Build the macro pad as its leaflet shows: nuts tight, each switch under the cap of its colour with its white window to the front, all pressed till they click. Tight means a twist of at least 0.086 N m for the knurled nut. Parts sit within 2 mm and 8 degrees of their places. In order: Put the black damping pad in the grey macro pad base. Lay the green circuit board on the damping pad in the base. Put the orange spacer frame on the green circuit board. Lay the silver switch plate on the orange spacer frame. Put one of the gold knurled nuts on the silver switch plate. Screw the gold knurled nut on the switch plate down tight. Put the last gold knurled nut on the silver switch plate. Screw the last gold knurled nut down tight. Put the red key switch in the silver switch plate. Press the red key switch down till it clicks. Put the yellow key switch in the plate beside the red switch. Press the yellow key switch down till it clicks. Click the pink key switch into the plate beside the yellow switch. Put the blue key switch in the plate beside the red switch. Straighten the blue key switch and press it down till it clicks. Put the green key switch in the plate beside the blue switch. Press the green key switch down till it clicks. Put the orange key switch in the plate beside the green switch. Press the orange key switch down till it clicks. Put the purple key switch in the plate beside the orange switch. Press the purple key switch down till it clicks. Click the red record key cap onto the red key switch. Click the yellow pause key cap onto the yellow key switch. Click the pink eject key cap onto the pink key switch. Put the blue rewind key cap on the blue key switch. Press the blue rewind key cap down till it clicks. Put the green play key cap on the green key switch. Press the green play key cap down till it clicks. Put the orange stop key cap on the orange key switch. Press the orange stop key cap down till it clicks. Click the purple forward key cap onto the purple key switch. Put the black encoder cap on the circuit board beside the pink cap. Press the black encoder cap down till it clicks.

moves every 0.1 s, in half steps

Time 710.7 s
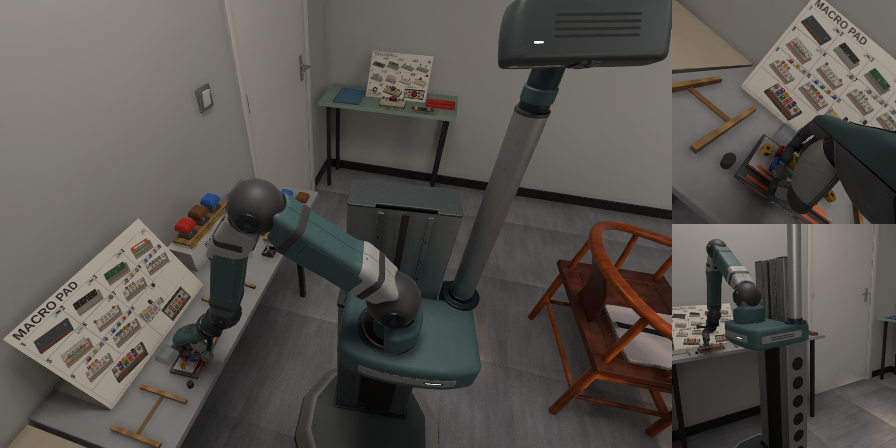C541 R401729375492599491403495524004t518533607i518560608m506545563e464596373

Rt500497500i500503500
Rt500498500m500500501
Rt500499500
R503498500i499503501
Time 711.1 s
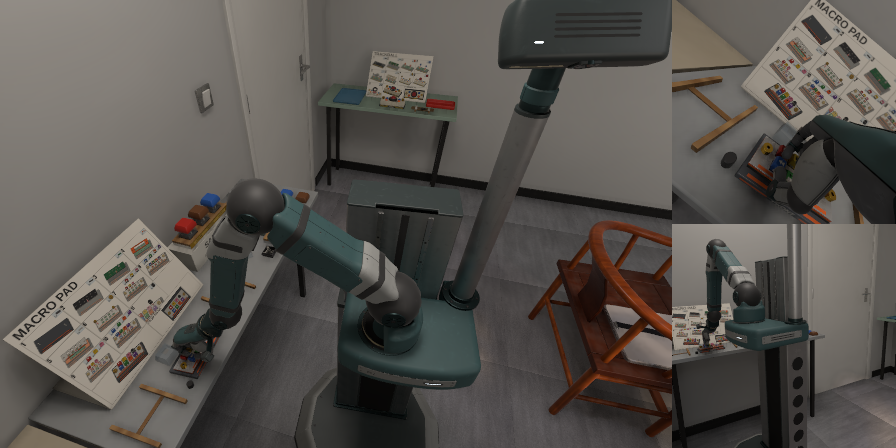C541 R401729375492599491403495524007t518531606i518561608m506545563e464596373

R507492498
R514490496m500499501
R519494495m500499505
R517498496i500499499m500499507
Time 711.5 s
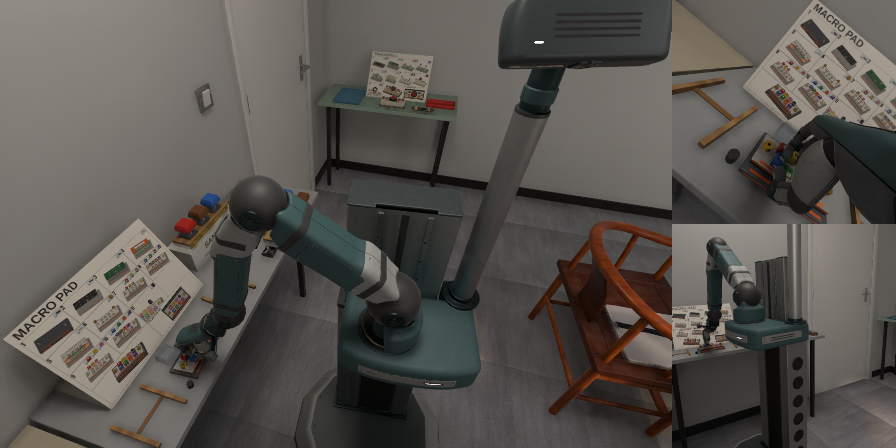C541 R404728375492599491403495524008t518531606i517564609m506544565e466594373

Rm500499507
Rm500500506
Rm500500502
Rm500500502
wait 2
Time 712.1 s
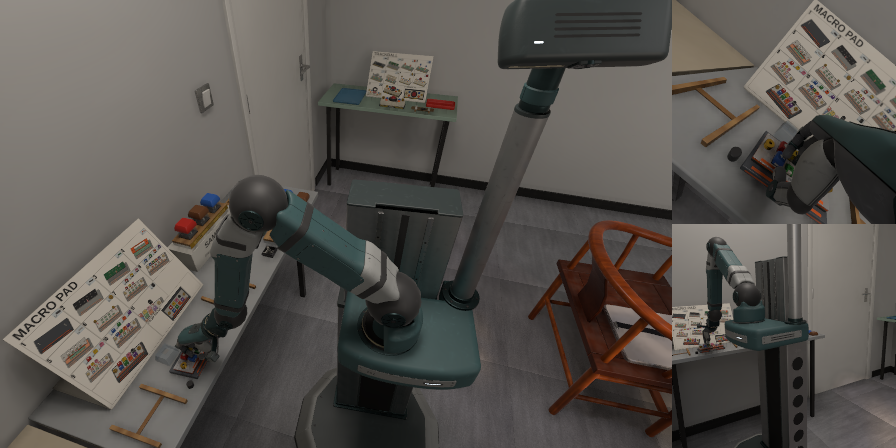C541 R405728374492599491403495524007t518531606i518563608m506543574e466594373

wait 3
R500504500
R500510500
R500512500
R500510500
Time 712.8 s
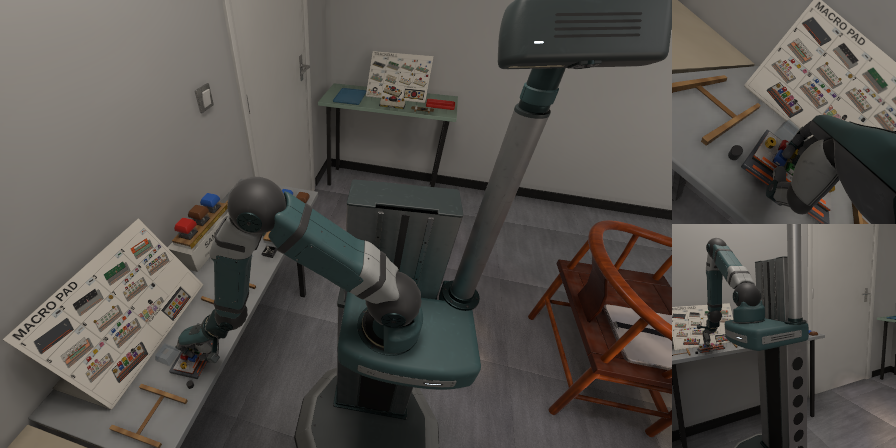C541 R405729375492599491403495524007t518531606i518563607m506543574e465595373

hold
R501506498
Ri500501502
hold
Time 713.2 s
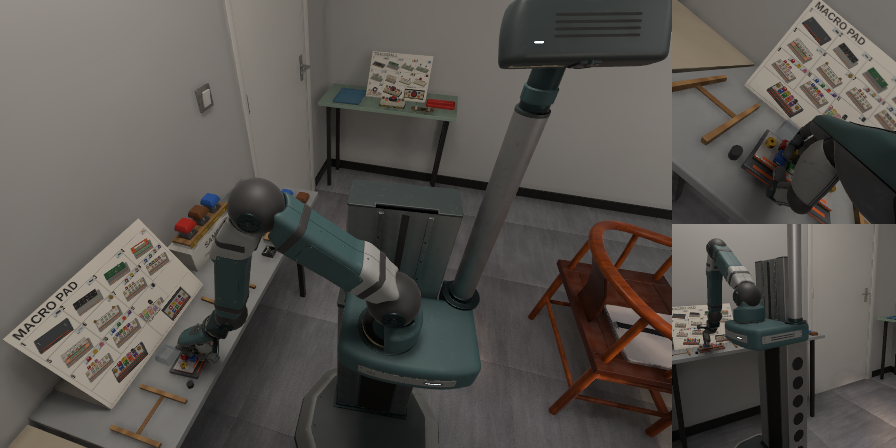C541 R404729375492599491403494524007t518531606i518563606m506543574e465595373

hold
R503492500
R501478498
R500460500
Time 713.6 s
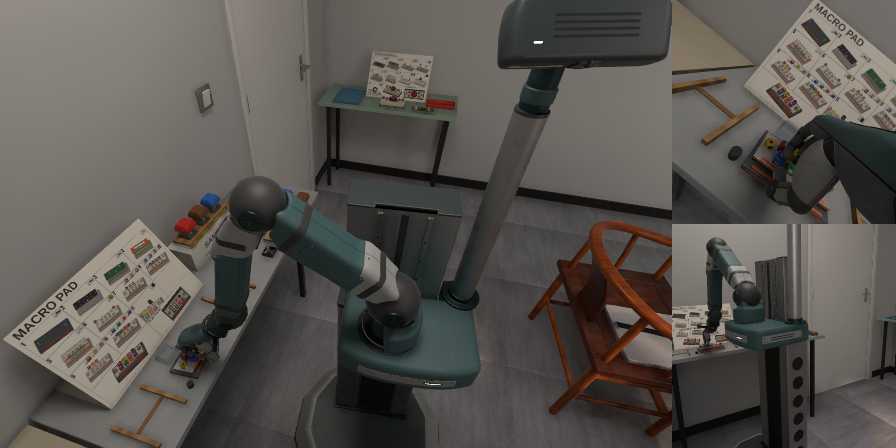C541 R405727374492599491403495524007t518531606i518564608m506543574e466594373

R501454498
R500458500i500499499
R500470500
R500482500
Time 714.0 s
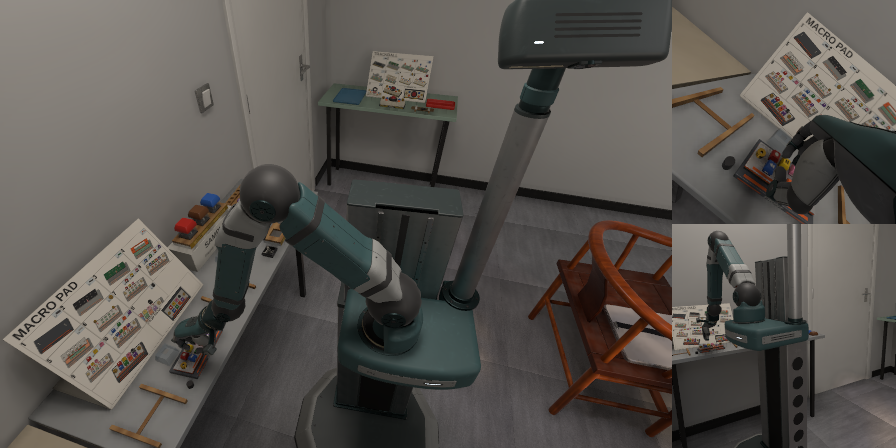C541 R405719374492599491403495524007t518531606i518563608m506543574e472588372

hold
hold
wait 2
R499500502
R499500502500502500500 B495500500
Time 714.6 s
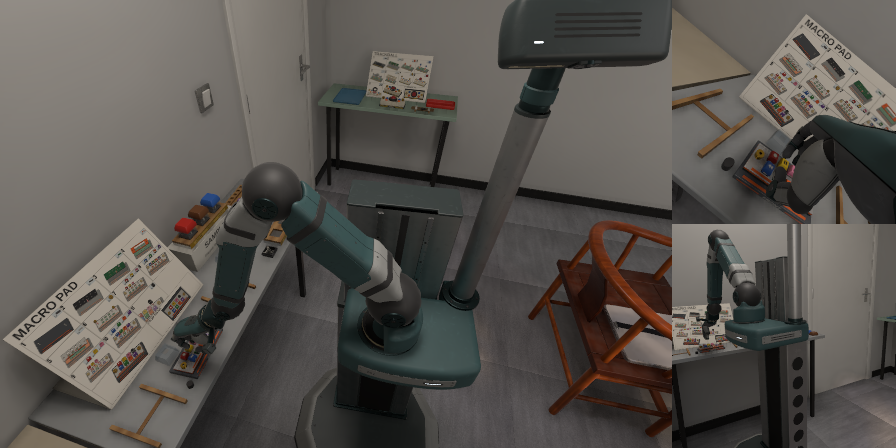C541 R405718374492599491403495524007t518531606i518563608m506543574e473587372

B488500500
B481500500
B476500499
R501500498500500500500 B469500499
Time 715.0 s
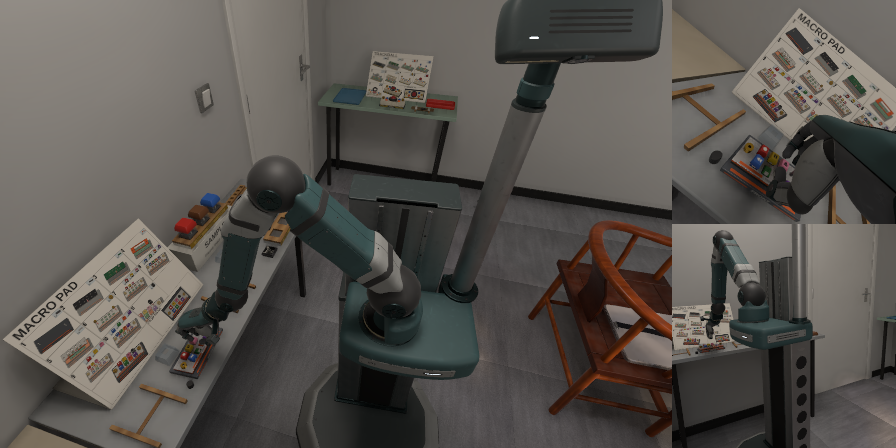C541 R406718380492599491403495525007t518531606i518563608m506543574e474587379

B463500499
B457500499
B452500498
B447500498
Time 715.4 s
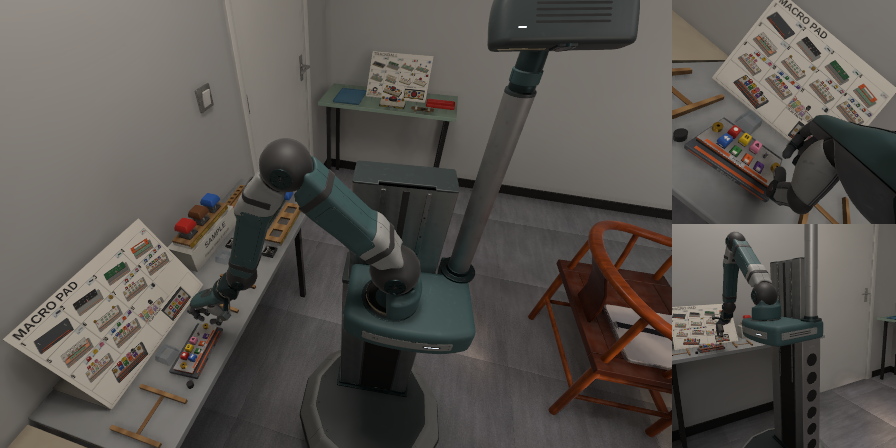C541 R409718398492599491403495525007t518531606i518563608m506543574e477587396

B443500498
B438500497
B435500497
B431500497
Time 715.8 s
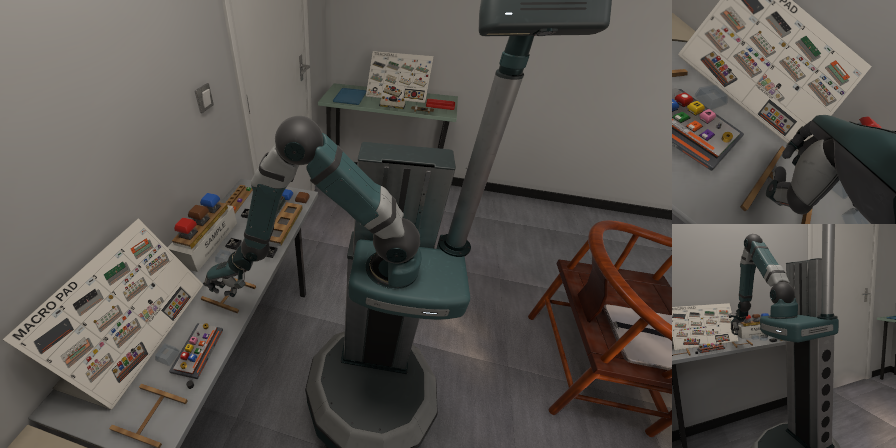C541 R413718420492599491403495526007t518531606i518563608m506543574e481587421

B429500498
B426500498
B424500497
B423500497
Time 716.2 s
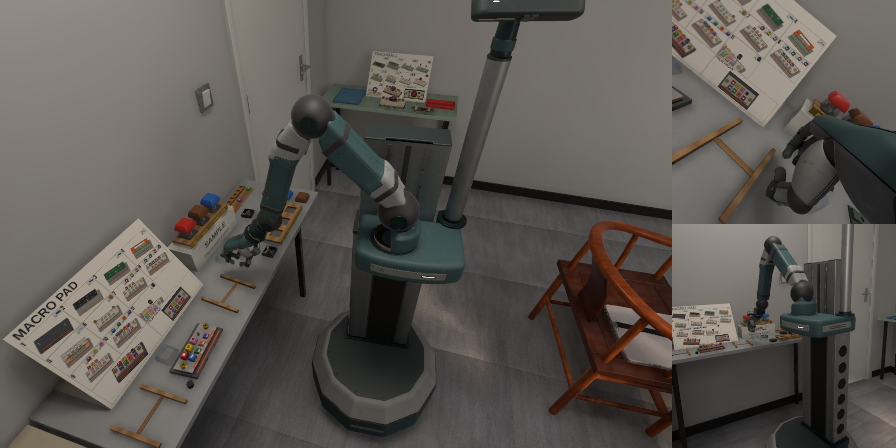C541 R419718455492599491404495526007t518531606i518563608m506543574e486587451

B423500497
B422500497
B423500497
B425500497
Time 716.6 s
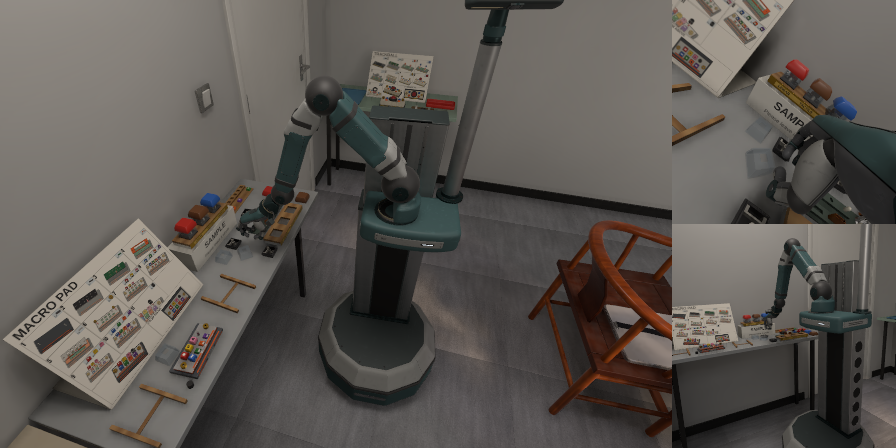C541 R424718483492599491404495527007t518531606i518563608m506543574e492587483

B426500498
B428500498
B430500498
B433501497
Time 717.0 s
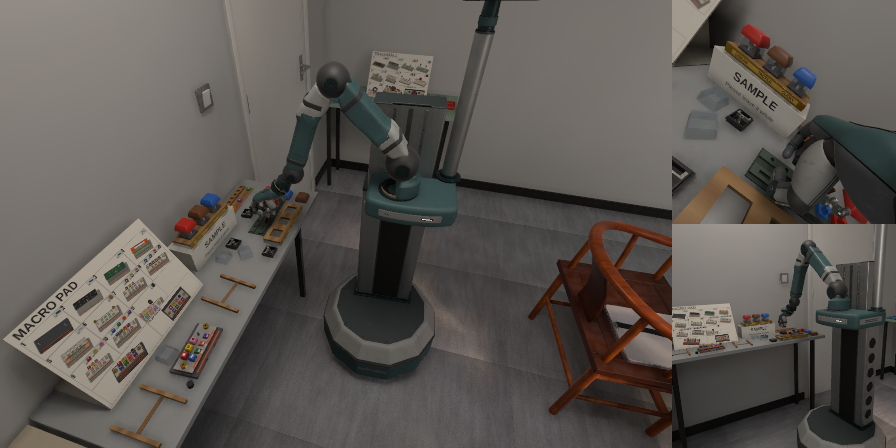C541 R430718514492599491404495527007t518531606i518563608m506543574e498587513

B437501497
B441500499
B446500501
B451500499
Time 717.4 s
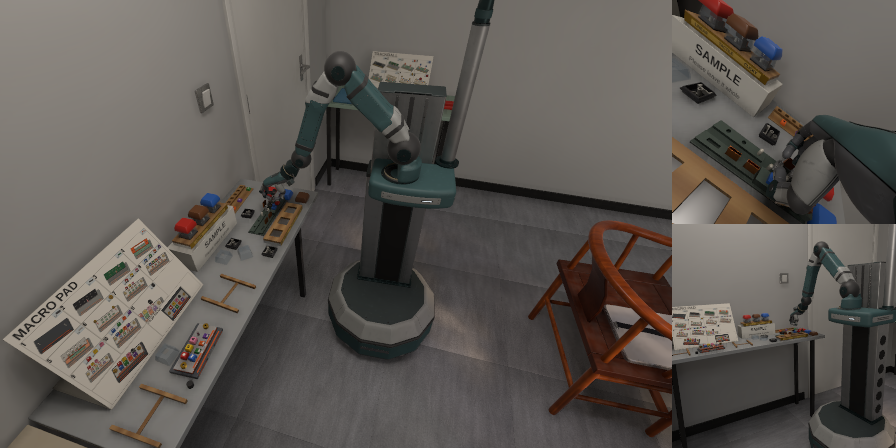C541 R435718542492599491404495528007t518531606i518563608m506543574e503587537

B456500498
B461500499
B467500499
B473500499
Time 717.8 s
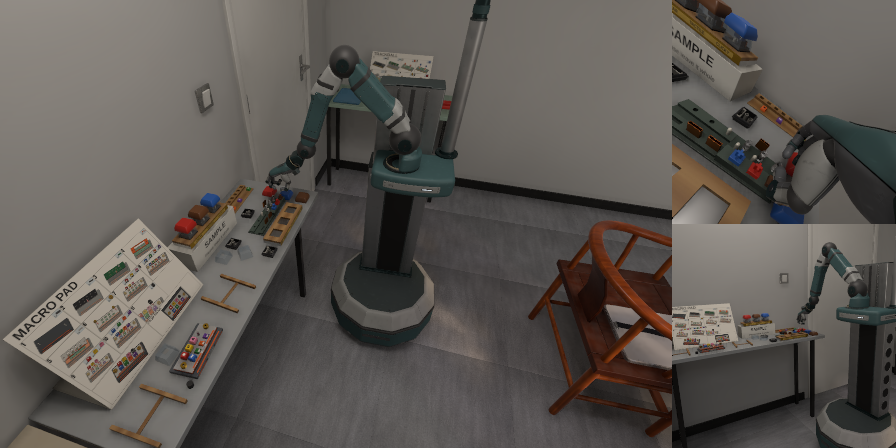C541 R438718558492599491404495528007t518531606i518563608m506543574e506587554

B479500499
B486500500
B492500500
hold
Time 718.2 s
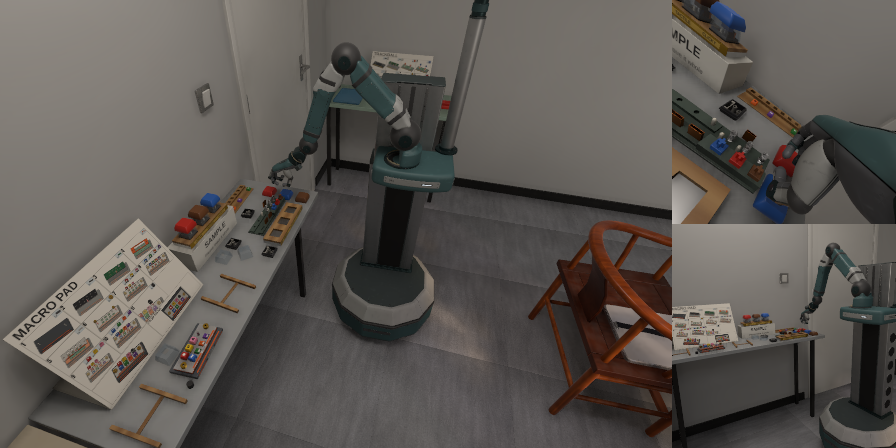C541 R440718566492599491404495529007t518531606i518563608m506543574e507587561

hold
hold
R482504509
R462506520501502498500
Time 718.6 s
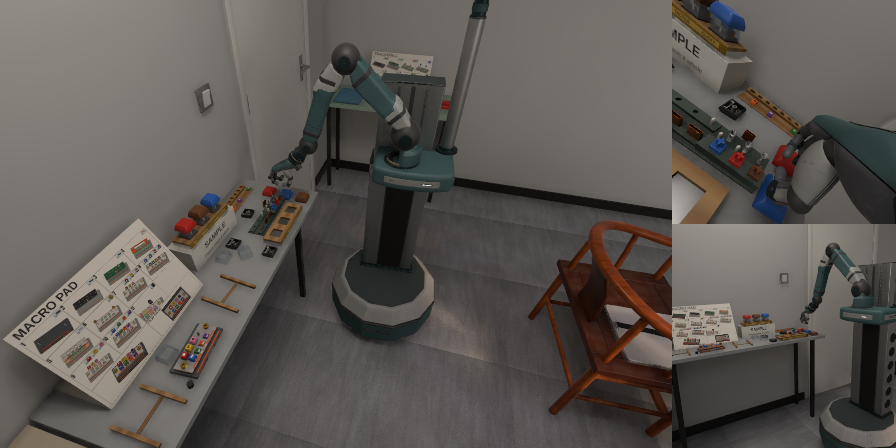C541 R440718566492599491404495529007t518531606i518563608m506543574e507588561

R439512532503502500500
R424514544503502500500
R415516549503502500500
R409514549503502500500
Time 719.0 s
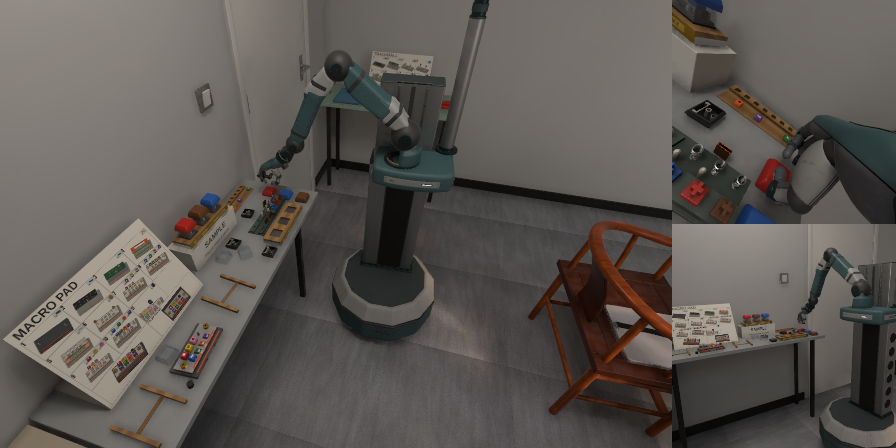C541 R424721574493599493405495530007t518531606i518563608m506543574e500595564

R408516551503502500500
R410516552504502501500
R418522549
R428528542
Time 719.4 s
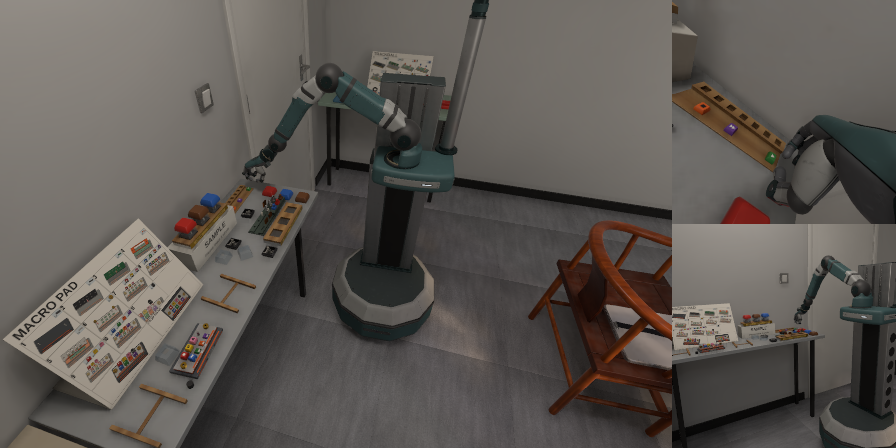C541 R405725584493600495405495531007t518531606i518563608m506543574e493607569

R454534527502500501500
R478536513502500501500
R495524503
hold
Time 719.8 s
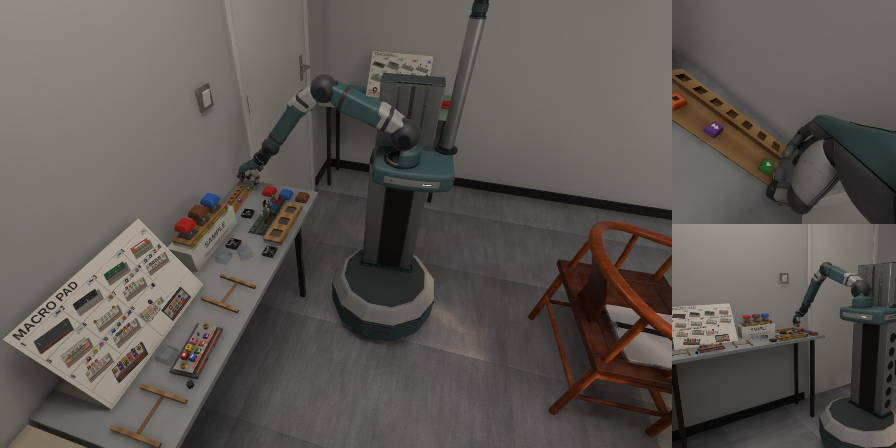C541 R399731588493600496405495531007t518531606i518563608m506543574e488616571

R500500500
hold
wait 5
R498510490
R494522482497500500500
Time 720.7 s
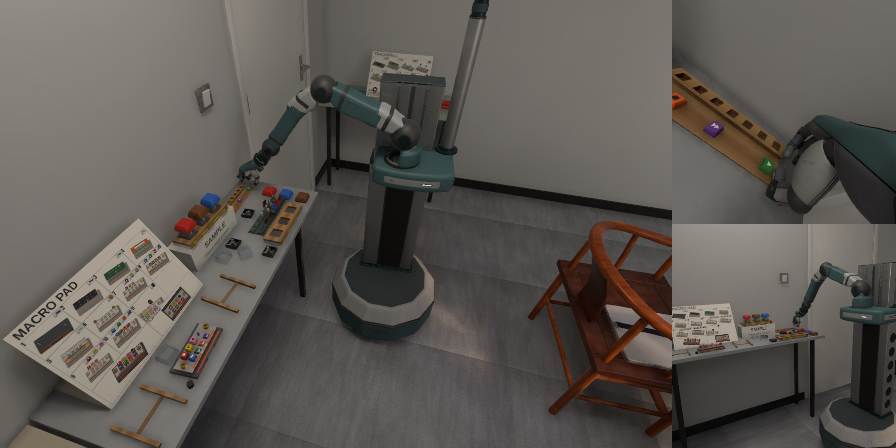C541 R399732588493600496405494531007t518531606i518563608m506543574e488616570

R494526485
R498522493500500500500
R501512498
hold
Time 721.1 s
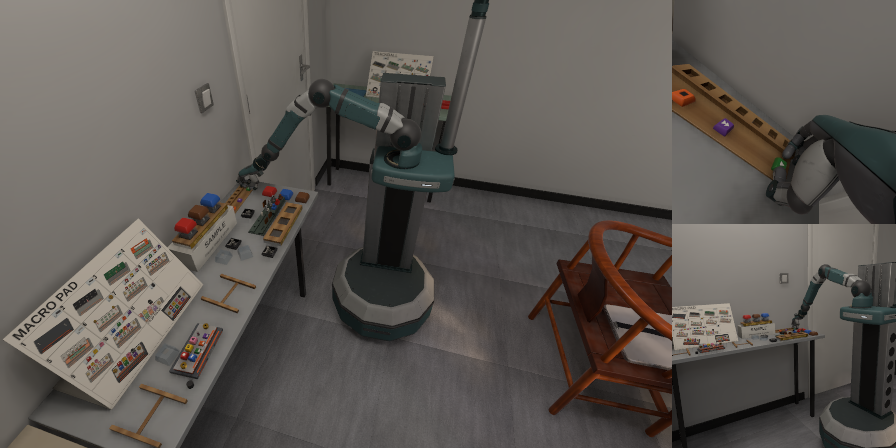C541 R398736585493600495405495531007t518531606i518563607m506543574e487619570

hold
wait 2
Rt499505500i500496501
hold
Rt500504500i501496501
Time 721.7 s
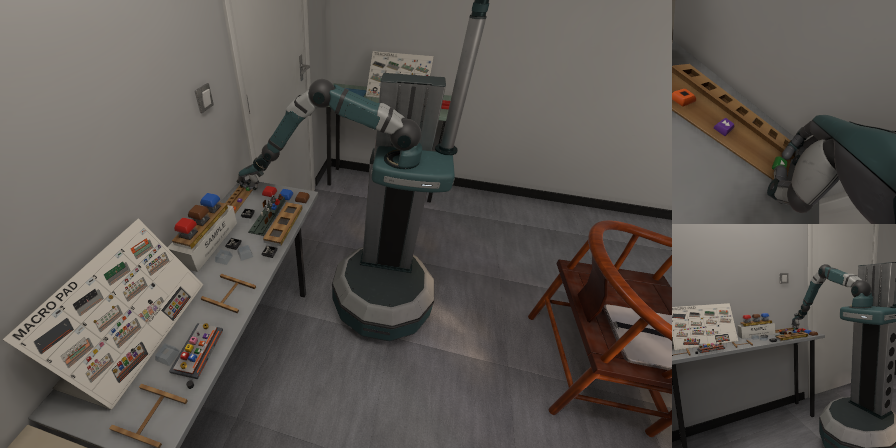C541 R398736585492600495405494531004t517533607i518561608m506543574e487619570

Rt500499499i500499499
Rt501502498i501496498m500501499
Rt501505497i501494497m500500497
R500496500t501507497i501494497
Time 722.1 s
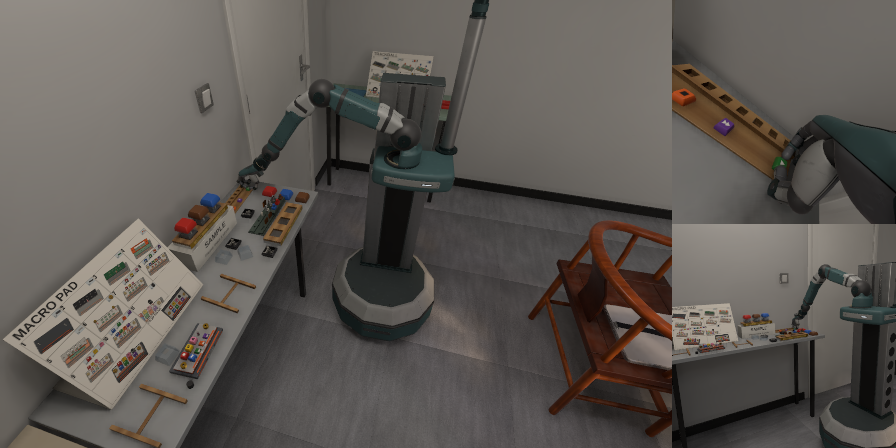C541 R398736585492600495405494531004t518532606i518560608m506544572e487619570

R500486500i501493497m500500497
R500468500t500508497m500500497
R502454501m500500497
R500450500m500500497
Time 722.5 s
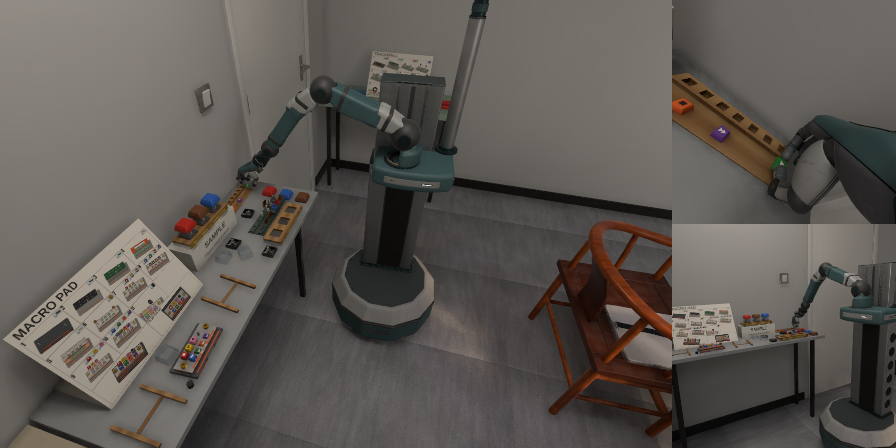C541 R398731585493600495405495531004t518533607i518560608m506543569e488615569

R500458500
R500472500t501508496m500500497
hold
Rm500500497
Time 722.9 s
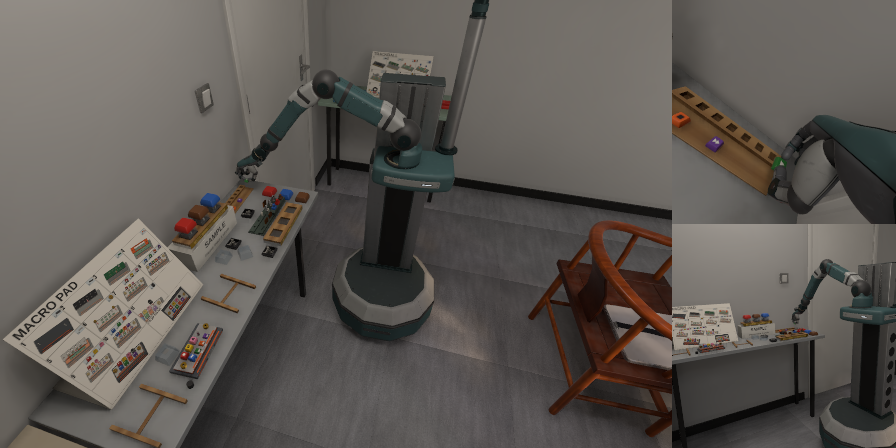C541 R398725585493600495405495531004t518533607i518560608m506543565e490611569

hold
hold
Rm500501499
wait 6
R516498487500500500500
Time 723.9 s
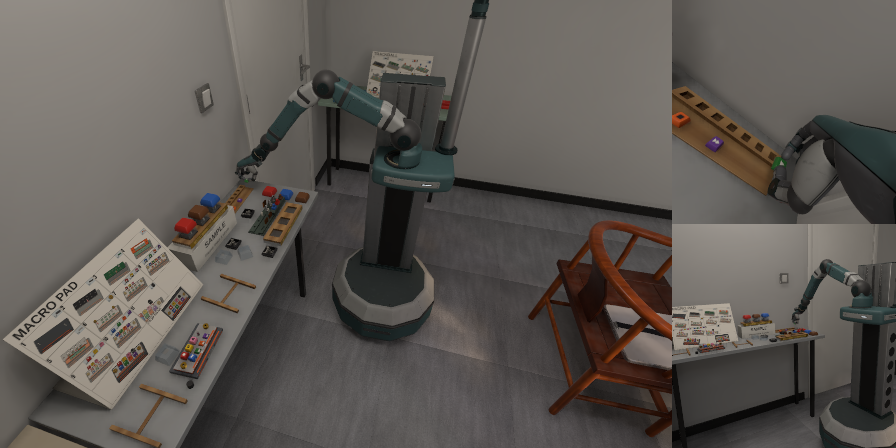C541 R398725585493600495405495531004t518533607i518560608m506544563e490611569

R532494474499498502500
R550492459499498502500
R563492446497498500500
R573490438496496499500
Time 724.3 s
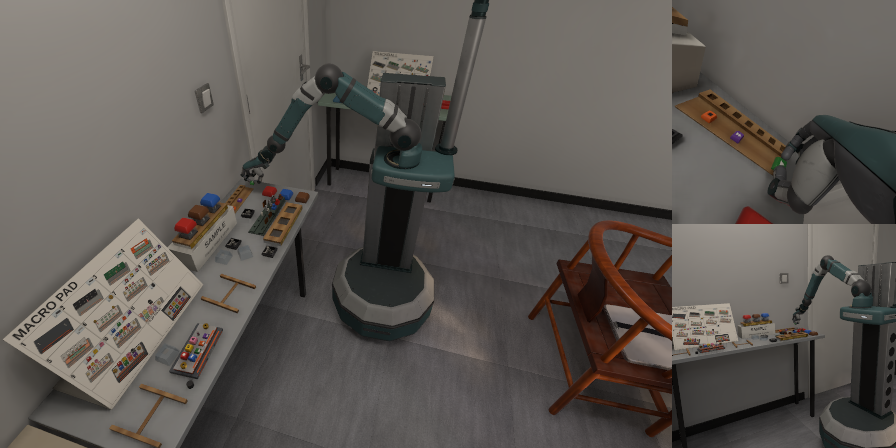C541 R408724578492599493405494530004t518533607i518560608m506544563e494604566

R577488436494496501500
R576488434494496501500
R576490434494494501500
R572490435496494499500
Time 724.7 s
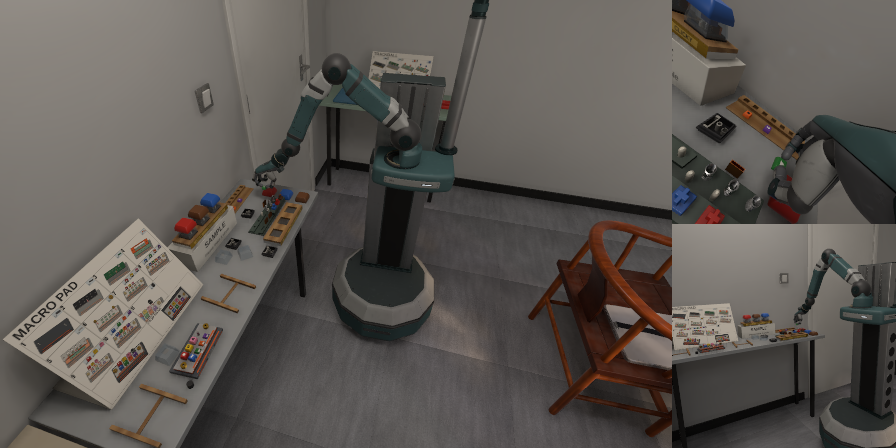C541 R422721566491599490404494528004t518533607i518560608m506544563e500595560

R566492443496494499500
R551494454497494500500
R535496467
R517498480
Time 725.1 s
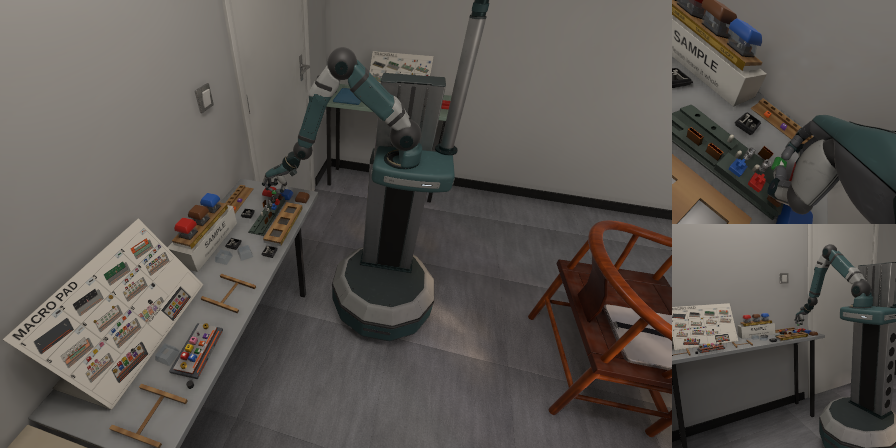C541 R435720555491599488403494524004t518533607i518560608m506544563e505590556

R505498491498500499500
R500500497
hold
hold
hold
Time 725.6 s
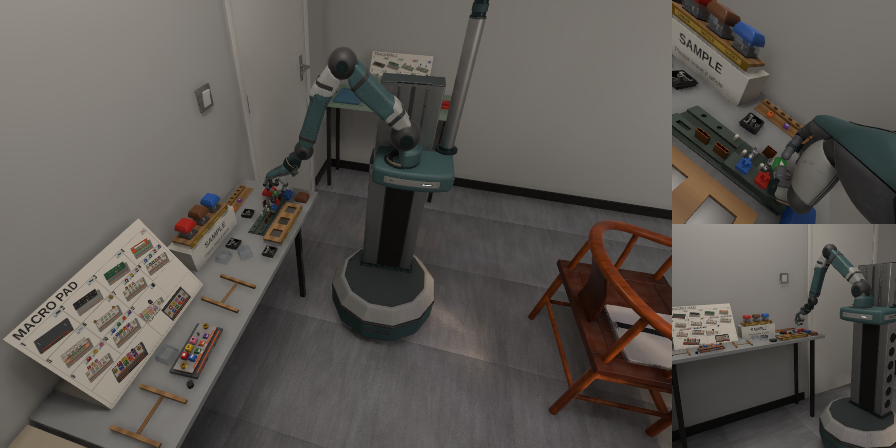C541 R435720554492599487403495524004t518533607i518560608m506544563e505589556

B501500500
B505500500
B512500500
B520500500
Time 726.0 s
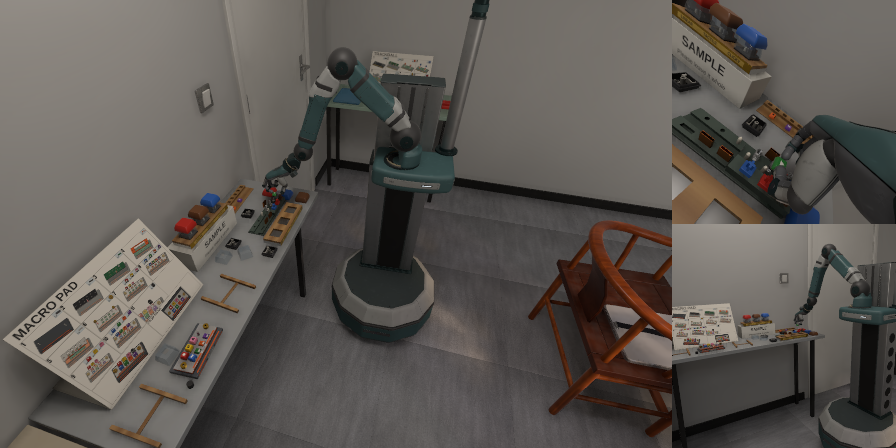C541 R435720551492599487403495524004t518533607i518560608m506544563e504589553

B527500501
B534500501
B540500502
B545500502
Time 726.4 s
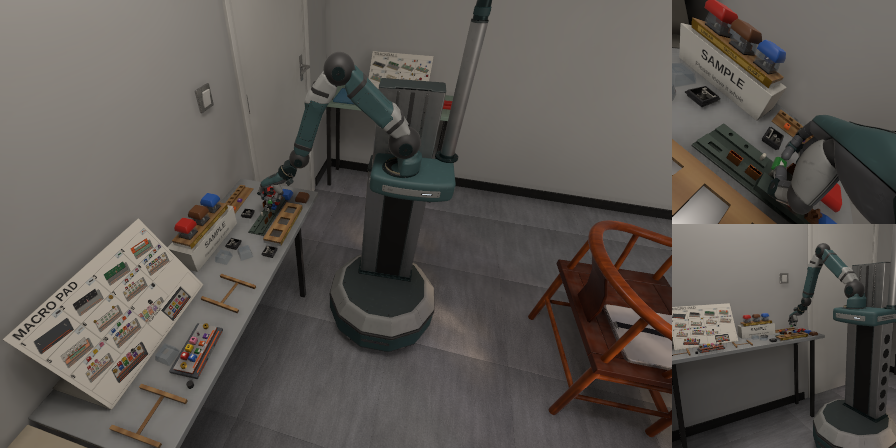C541 R432720537492599487403495523004t518533607i518560608m506544563e502589540

B551500502
B556500502
B561500502
B565500502
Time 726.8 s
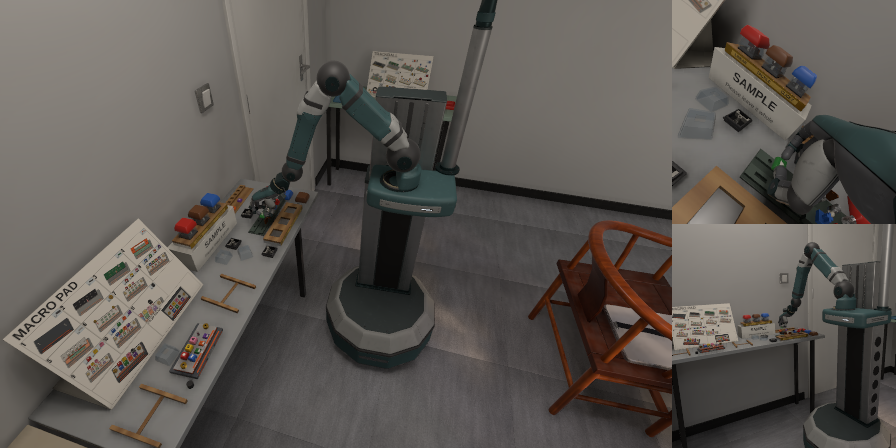C541 R428720516492599487403495523004t518533607i518560608m506544563e497589518

B568500502
B571500503
B574500503
B576500503
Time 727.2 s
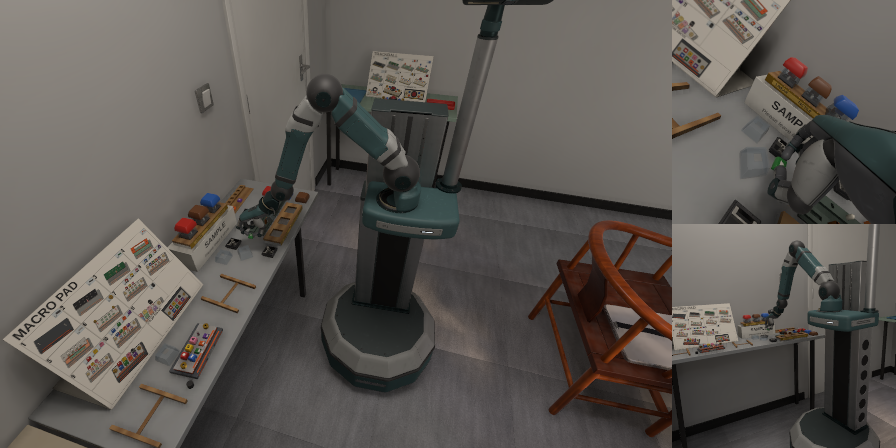C541 R421720483492599487403495522004t518533607i518560608m506544563e492589489

B577500503
B576500503
B576500502
B576500502
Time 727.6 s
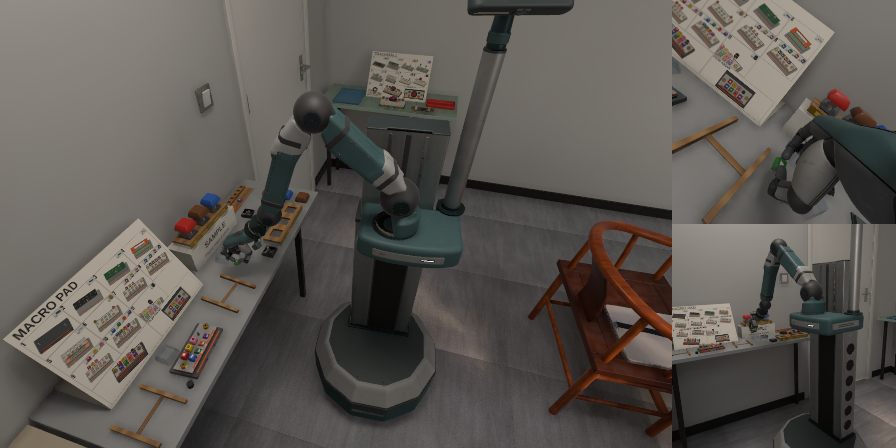C541 R415720451492599487402495522004t518533607i518560608m506544563e486589457

B574500503
B572500503
B569500503
B567500502
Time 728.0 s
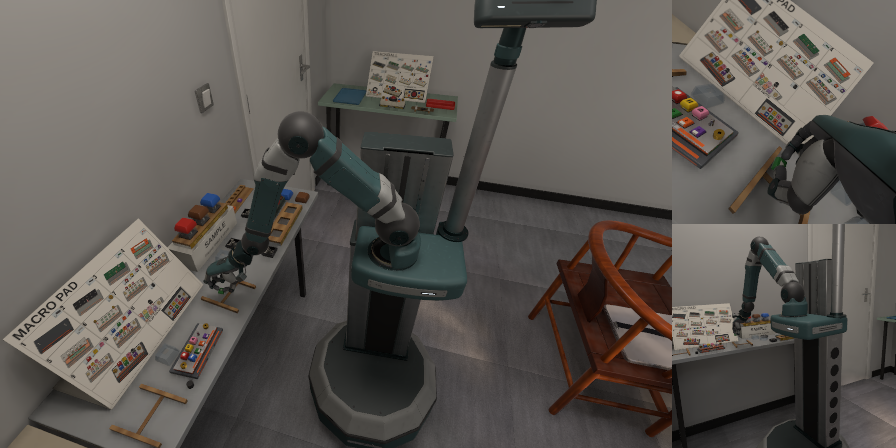C541 R411720425492599487402495521004t518533607i518560608m506544563e480589428

B563500502
B557500502
B552500502
B547500502
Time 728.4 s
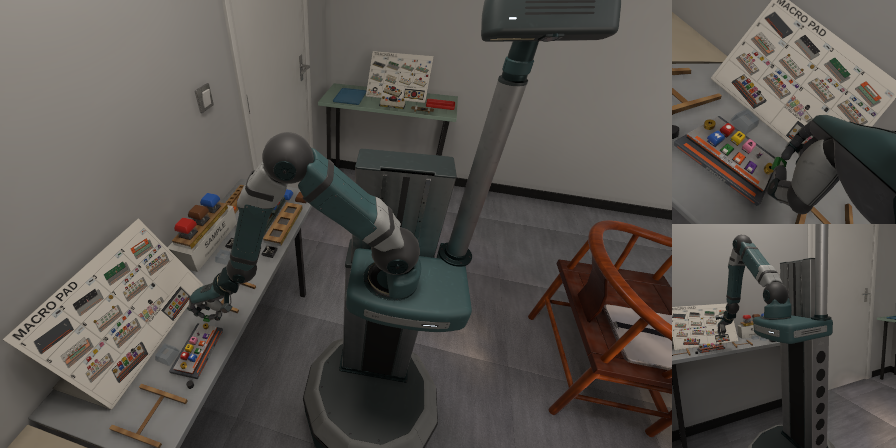C541 R406720397492599487402495520004t518533607i518560608m506544563e476589403

B542500501
B535500501
B529500501
B522500501
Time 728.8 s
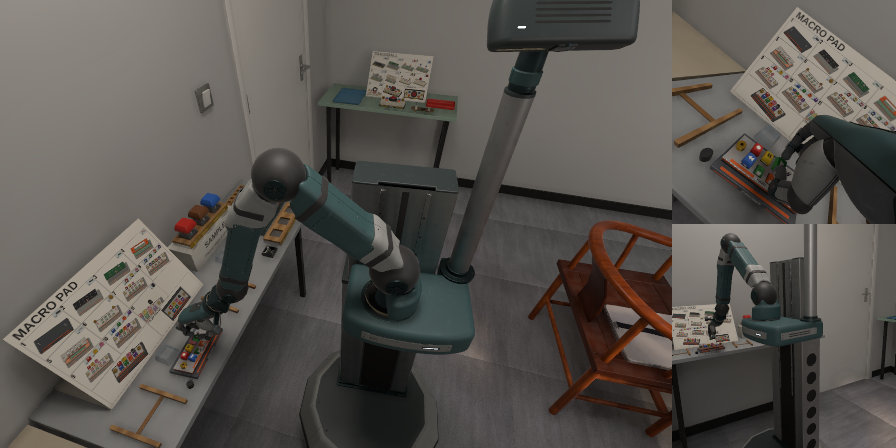C541 R404720384492599487402495520004t518533607i518560608m506544563e473589388

B515500501
B508500500
hold
hold
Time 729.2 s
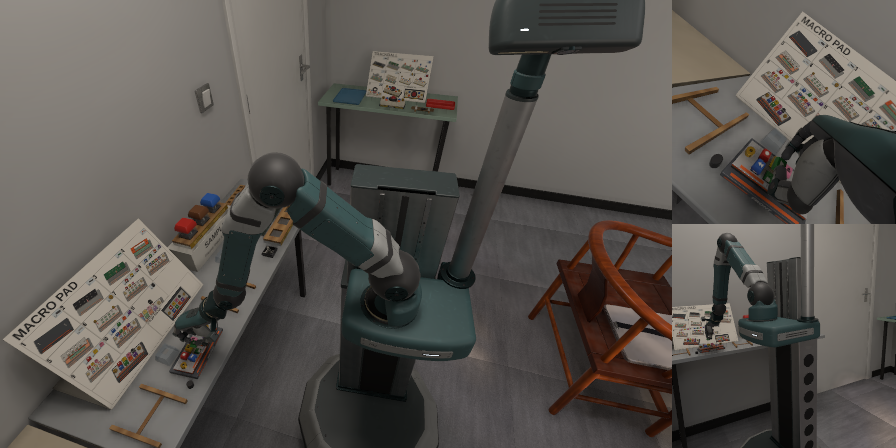C541 R403720380492599487402495520004t518533607i518560608m506544563e473589384

hold
R497518503 B500500500
R496534507500502500500
R495540509
